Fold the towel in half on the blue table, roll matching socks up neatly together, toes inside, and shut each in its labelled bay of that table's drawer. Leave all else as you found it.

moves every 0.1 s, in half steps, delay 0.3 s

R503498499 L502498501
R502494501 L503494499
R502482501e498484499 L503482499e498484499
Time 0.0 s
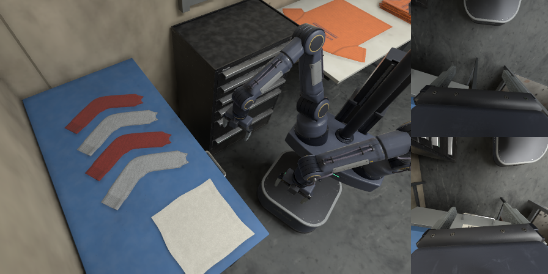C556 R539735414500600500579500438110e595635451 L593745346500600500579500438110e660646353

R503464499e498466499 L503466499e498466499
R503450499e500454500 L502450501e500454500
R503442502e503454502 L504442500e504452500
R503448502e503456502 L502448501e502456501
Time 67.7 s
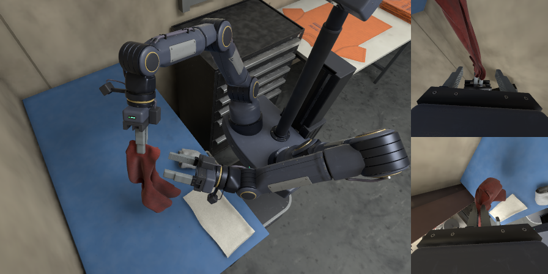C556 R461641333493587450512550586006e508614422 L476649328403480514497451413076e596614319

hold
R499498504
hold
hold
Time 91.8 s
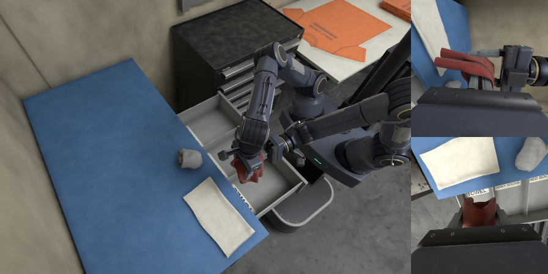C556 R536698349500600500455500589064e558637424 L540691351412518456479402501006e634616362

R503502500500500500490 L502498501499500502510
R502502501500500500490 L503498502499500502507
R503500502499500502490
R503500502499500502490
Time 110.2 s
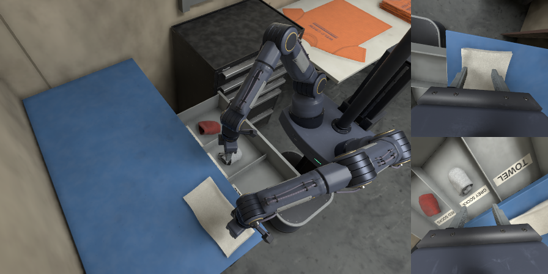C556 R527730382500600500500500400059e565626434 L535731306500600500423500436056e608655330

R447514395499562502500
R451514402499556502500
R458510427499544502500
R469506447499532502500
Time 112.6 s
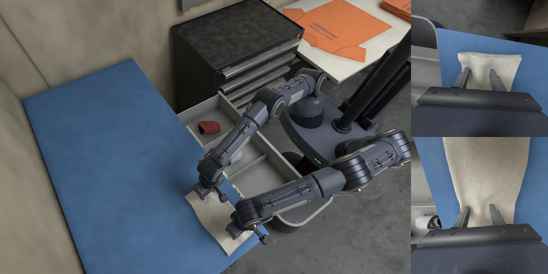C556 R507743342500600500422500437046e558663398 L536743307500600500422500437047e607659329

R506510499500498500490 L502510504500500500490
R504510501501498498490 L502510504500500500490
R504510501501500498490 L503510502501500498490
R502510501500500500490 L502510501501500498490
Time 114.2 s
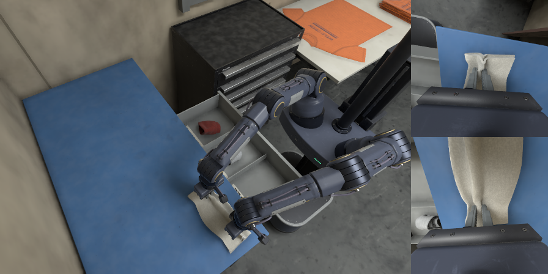C556 R508743341500600499422500437012e559664398 L535743307500600500422500437010e606660330

R503456502 L503456502
R503444502 L503442502
R503456502 L503456502
hold
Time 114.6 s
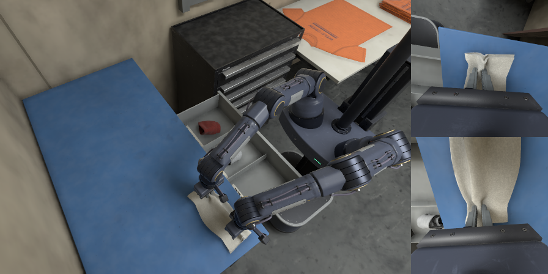C556 R508740341500600500422500437010e559663398 L535740307501600500422500437010e607659330

R500496503
hold
hold
R503498502
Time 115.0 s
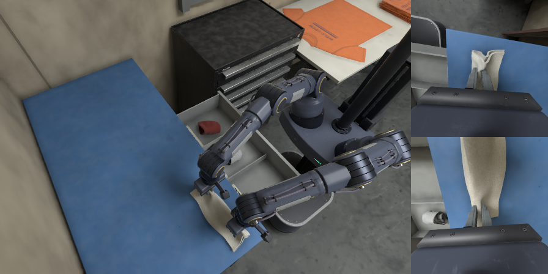C556 R508733342500600500422500437010e560659399 L535733307501600500422500437010e608656331

hold
R505494503 L505494503
R511478508500496500500 L516478511499496502500
R521456515500490500500 L532456525499492502500
R537436521500484500500 L553434539500484500500
R549430527500476500500 L573430553500476500500
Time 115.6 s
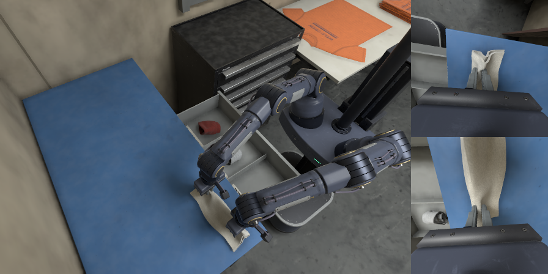C556 R508733342500600500422500437010e560659399 L536733307501600500422500437010e608655331

R560446530500468500500 L592446567500468500500
R567468530500460500500e522434542 L604468578501462498500
R569486524500454500500 L606486582501454498500
R570494515500448500500 L607494587501446498500
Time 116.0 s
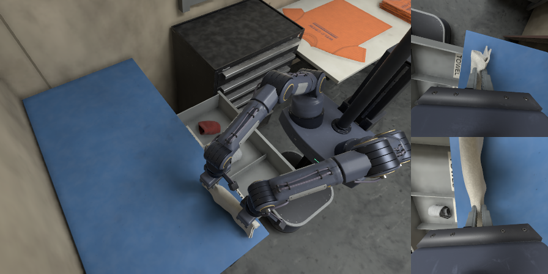C556 R515721346500600500432500427010e566641406 L547721316499600499432499427010e623633335

R571502506500440500500 L605502590501438498500
R572508499500434500500 L601508593501434498500
R576516492500430500500 L596518596500430500500
R581528488501428498500 L592530596500428500500
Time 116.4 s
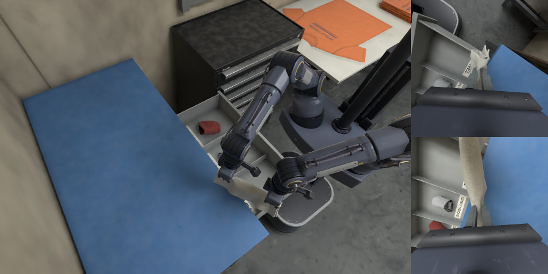C556 R529718350500600500460499408010e570632413 L569718333500600499460499408009e638618343

R582546484501430498500 L579546589503430500500
R579566477500432500500 L566566580503432500500
R564590471500442500500 L544588560500440500500
R548604470500452500500 L525604537500450500500
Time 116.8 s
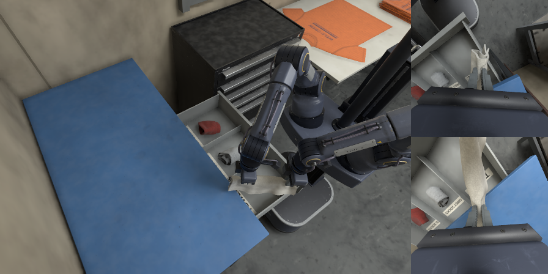C556 R543721349500600500502500400010e572630414 L586722349500600499502499400009e646612350

R533614470500464500500 L513614519501460498500
R522608472499474502500 L506610509502472501500
R511602481502482501500e487570452 L498602506503482502500
R500588497507488505500e490562462 L489586512508488506500
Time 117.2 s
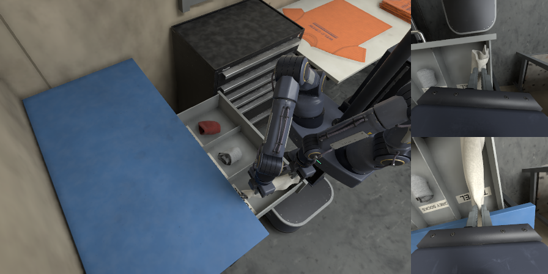C556 R557742342500600501547500412009e571639403 L596742362500600500546500411008e632617361

R481566523512494511500 L475566529515494510500
R468550546520498517500 L466550549523498516500
R458538561528500519500 L459538562530500521500
R458530561530500521500 L458530561528500522500
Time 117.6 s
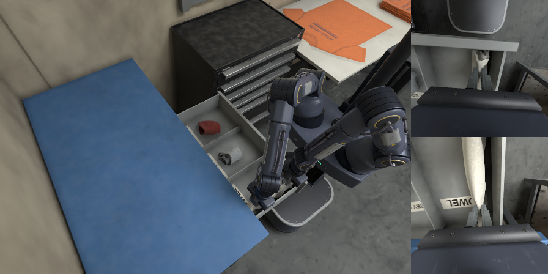C556 R559760339499600503556503417009e569649396 L595760364499600502556502417008e619627361

R467528550523498516500 L465528551522500518500
R479528534507500507500 L478528536510500507500
R492534514485500490500 L492532514487500491500
R503534500467500477500 L503532500467500477500
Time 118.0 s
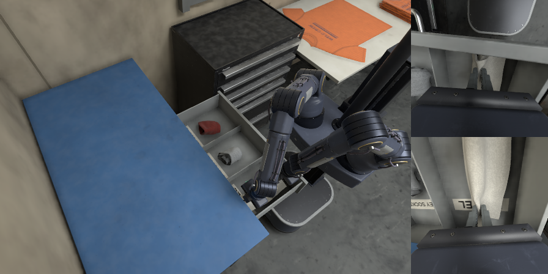C556 R551769350487597520555524420008e572655390 L587770375487597519556524420008e612637349

R506524495466500476500 L506524495464500475500
R509518494470500479540 L505516493470500479540
R507518497484500489540 L503508495484500489540
R503516502493500495540 L502506497492500497540
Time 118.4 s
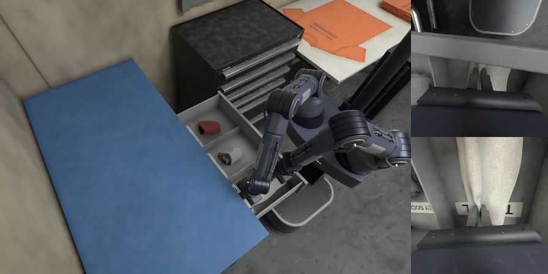C556 R548776353493599510557512419008e564656396 L585777378493599510557512419008e604642368

R503516507500500497540 L499506502498500499540
R498508510501500498539 L498506506498500499540
R495504514 L496506512500500500536
R494504515500500500500 L496506512
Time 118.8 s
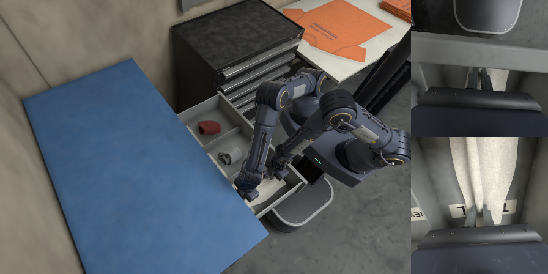C556 R549777352499600500557500418021e560657400 L585777378500600500557500418010e604643376

R490504518 L492504514
R489504519 L490506518
R491504520 L490506518
R493504517 L492504514
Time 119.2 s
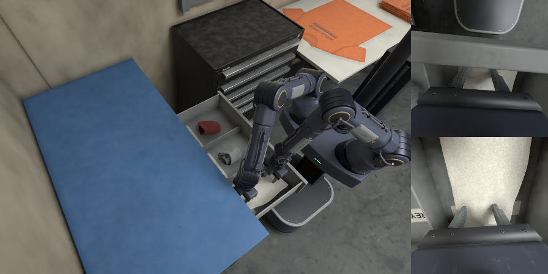C556 R547777354500600499557500418060e559657402 L584778380500600500557500418058e604643379

R496504512 L496506509
hold
hold
R500504503
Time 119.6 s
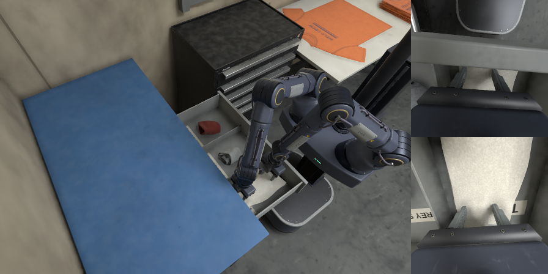C556 R545777357500600499557499418060e557656403 L582778383500600500557500418058e604644381

R500500503 L502502501
R500492503 L502492501
R500474503500500500495 L503474502500500500497
R503448502 L503448502
R506422502500500500489 L503420502500500500489
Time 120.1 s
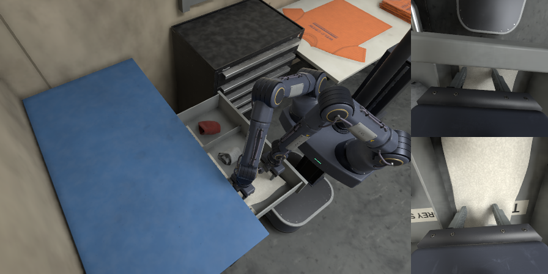C556 R545777358500600500557500418060e557656403 L581777383500600500557500418059e604644381

R506400502 L505396503
R505386506502498501490 L507382505
R504376515502494501500e518430559 L511374498500502500500
R503384531500484500495 L520380482500506500505
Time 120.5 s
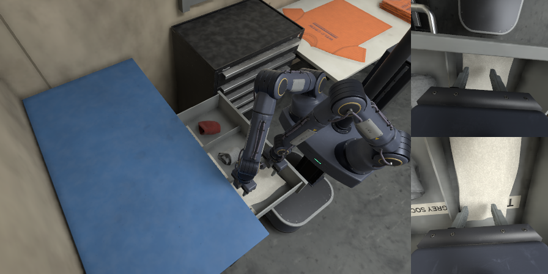C556 R545763358500600499557499418049e560646409 L582763383500600500557500418049e613632380

R492410558500466500500 L534400455498512499500
R483432583501448498496 L545416429498516499509
R474454607503432500500 L556430405500520500500
R473466620500422500500 L560438396500522500500
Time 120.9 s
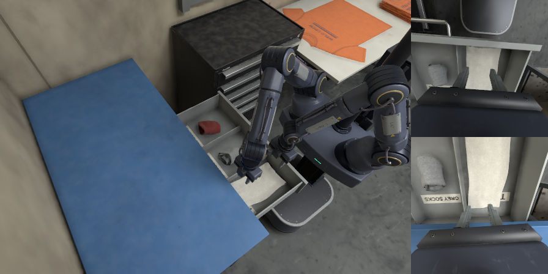C556 R545740365499600499567500426038e563632423 L586738380500600500554500416051e632617374

R479474624499422502500 L562444397498522499500
R492482624499426502500 L555450407498518499500
R514498617497436505500 L542464429498514499500
R536514613493446507497 L528478453500510497503
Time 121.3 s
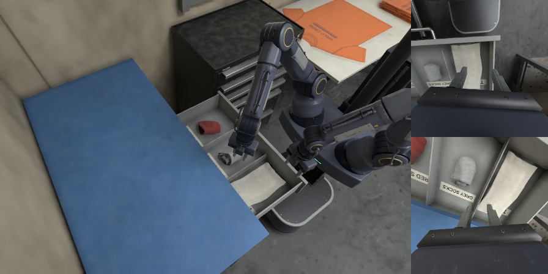C556 R540733385500600499593500462034e563626440 L595727362499600500543501410058e646610362

R555526609488454506500 L515490479
R567532610487458508500
R570534605487462508500
R570534602487462508500
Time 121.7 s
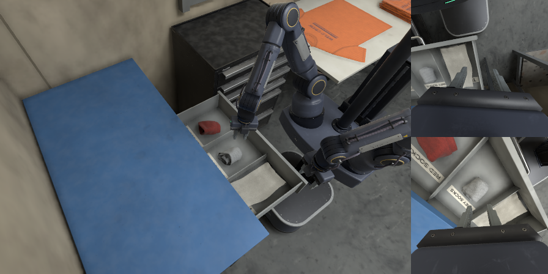C556 R544733409497600494600503505033e569620460 L603720349500600500534500406058e660608353

R562530592488466506500
R559528587488468506500
R551524574491472506500
R544522563494476505500 L502498501
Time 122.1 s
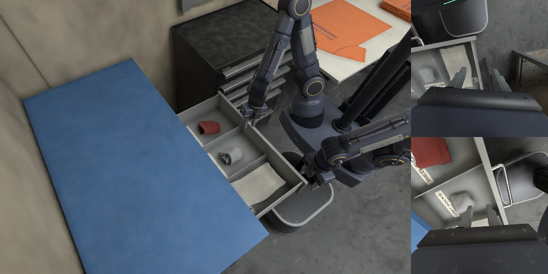C556 R560741432494598482594511533031e583615475 L603720349501600500534500406061e660608353

R537518552495480504500
R534520548493482503500e509514540
R530534541493484503500
R528550529495484504500
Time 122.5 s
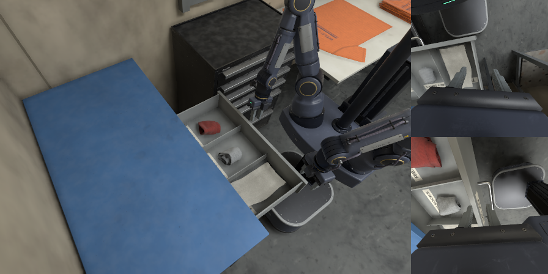C556 R568746444494597476587517547031e587616481 L603720349501600500534500406061e660608353

R516562509
R504568491
R498570482
R500568483
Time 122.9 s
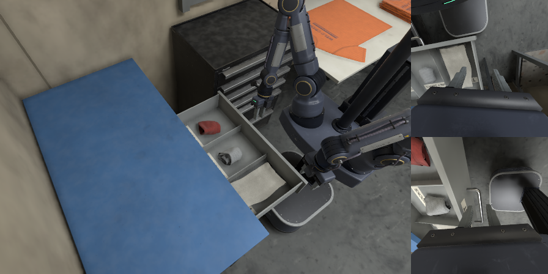C556 R573754451495596471581521555031e583622490 L603720349500600500534500406061e660608353

R500558486e422574480
R501542488500498500477e448556488
R500522493e472530491
R501510496e486514495
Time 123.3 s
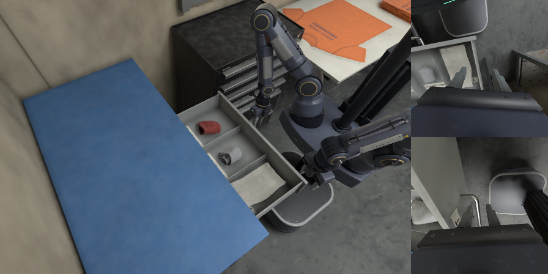C556 R573768448495596471581521555031e560637486 L603720349500600500534500406061e660608353

Re497508498
R501502498
hold
hold
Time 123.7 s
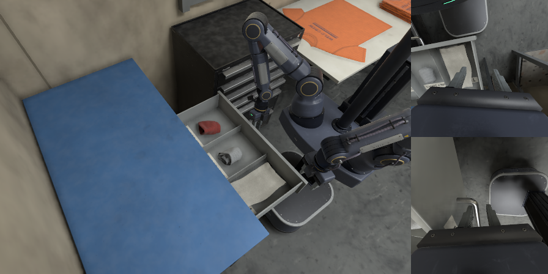C556 R572773446495596471580521556026e553645484 L603720349500600500534500406061e660608353

hold
hold
hold
hold
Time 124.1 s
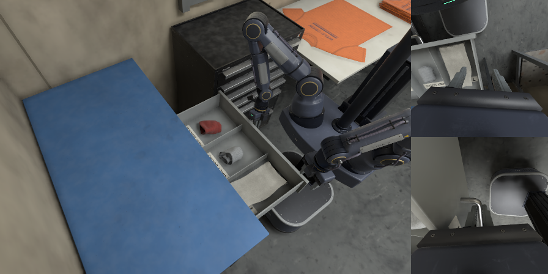C556 R572773446495596471580521556012e553645484 L603720349501600500534500406061e660608353

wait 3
R495504494500502500500
R483504483498502503500
R457504467494502508500
R437502454491500513500 L501500498
R417502440489500516500e486512485
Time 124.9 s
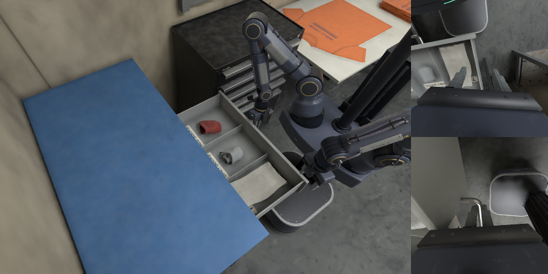C556 R572773446495596471580521556012e552645483 L603720349500600500534500406061e660608353

R406502432487500518500e483516483
R399502427487502518500e480518479
R402502427487502518500e479520481
R402500427486502520500
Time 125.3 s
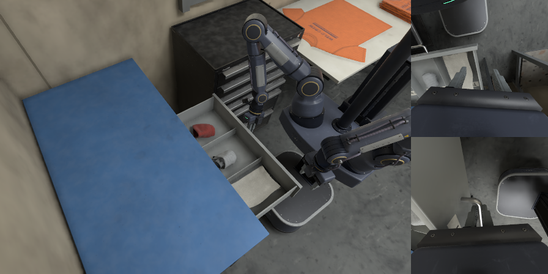C556 R559773437487593465578531555012e550646480 L603720349500600500534500406061e660608353

R405500429487500518500
R407500430487502518500
R412498434489502516500
R422498441490500515500
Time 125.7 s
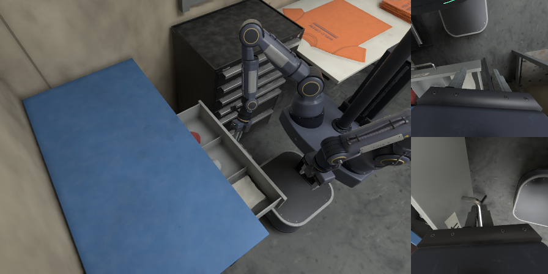C556 R539773423476587458573545551012e546650476 L603720349500600500534500406061e660608353

R430498446490500515500
R447498458492500511500
R456498465493500510500e488526499
R466498472494500508500e491524503
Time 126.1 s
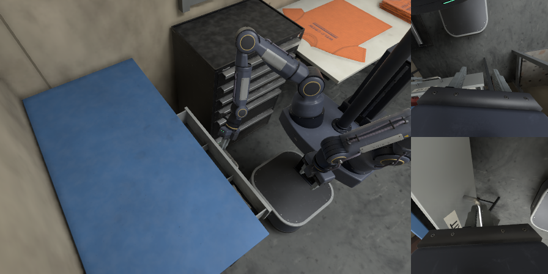C556 R522773411467581452568556548012e543655472 L603720349500600500534500406061e660608353

R476498478494500505500e493518500
R484498484e495510497
R489498488498500503500e497508498
R494498491
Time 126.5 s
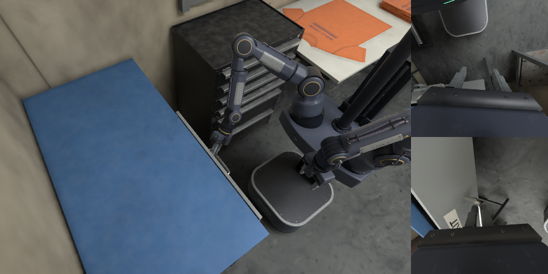C556 R513773404462577448564562545012e541659471 L603720349501600500534500406061e660608353

R496498492
R497498493
R497498493499500502500
hold
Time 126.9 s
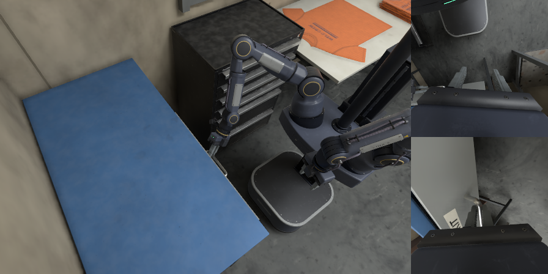C556 R511773403461576448563563545012e540660471 L603720349501600500534500406061e660608353

R499498494
R499498494
R497498493
hold
